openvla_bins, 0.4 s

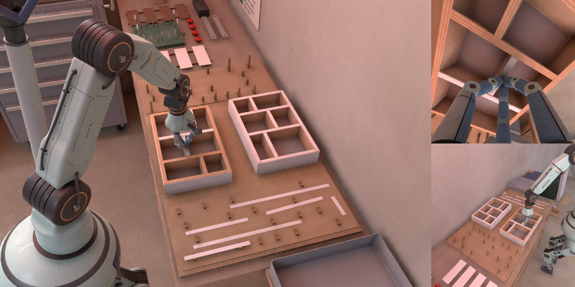R -109 -3 1389, 5 68 73, -97 21 -13, 1, tips 0 -10 147, 7 5 146, -6 5 146. Base. Camera 1079, 0 -70 -72

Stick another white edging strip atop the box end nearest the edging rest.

128 128 128 128 128 128 24 128 121 129 136 133 130 119 133 130 128 128 128
